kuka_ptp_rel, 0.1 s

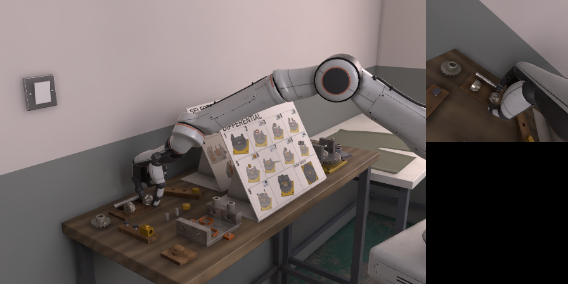R joints -31 51 67 -42 26 40, 803 411 896, 13 3 -99, 97 22 14, 20, tips 21 36 177, 22 95 177, 9 61 105, -14 57 94, -31 56 84. Torso joints 516. Base. Camera -335 1007 1457, 77 -57 -29, -60 -80 -2

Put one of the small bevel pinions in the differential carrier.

GRIP(15.2)
SET_thumb({thumb_x 0.0, thumb_y 3.6, thumb_z 0.0})
SET_index({index_x 0.3, index_y -2.0, index_z 0.3})
